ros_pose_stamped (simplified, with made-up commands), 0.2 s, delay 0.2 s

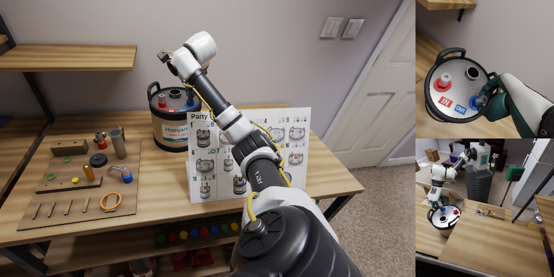R 487 -612 235, -1 0 -100, 68 -74 -1, 19, tips 16 31 124, 24 63 125, 7 66 124, -9 41 58, -22 41 53. Base. Head -56 38. Camera 82 -78 609, 38 -65 -65, -83 -56 7
pose: {position: {x: 0.4869, y: -0.6124, z: 0.2349}, orientation: {x: -0.932, y: -0.363, z: 0.004, w: 0.002}}
gripper: {position: 0.0187}
thumb: {thumb_x: 0.0157, thumb_y: 0.0307, thumb_z: 0.1240}
index: {index_x: 0.0242, index_y: 0.0630, index_z: 0.1255}
middle: {middle_x: 0.0067, middle_y: 0.0657, middle_z: 0.1245}
ring: {ring_x: -0.0092, ring_y: 0.0410, ring_z: 0.0579}
little: {little_x: -0.0221, little_y: 0.0407, little_z: 0.0525}
base: {forward: 0.0000, left: 0.0000, turn_left: 0.000}
head: {pan: -0.979, tilt: 0.663}

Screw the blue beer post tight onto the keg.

pose: {position: {x: 0.4872, y: -0.6117, z: 0.2356}, orientation: {x: -0.710, y: -0.705, z: 0.001, w: 0.003}}
gripper: {position: 0.0173}
thumb: {thumb_x: 0.0155, thumb_y: 0.0308, thumb_z: 0.1241}
index: {index_x: 0.0239, index_y: 0.0619, index_z: 0.1252}
middle: {middle_x: 0.0067, middle_y: 0.0642, middle_z: 0.1244}
ring: {ring_x: -0.0101, ring_y: 0.0419, ring_z: 0.0573}
little: {little_x: -0.0215, little_y: 0.0415, little_z: 0.0518}
base: {forward: 0.0001, left: 0.0001, turn_left: 0.001}
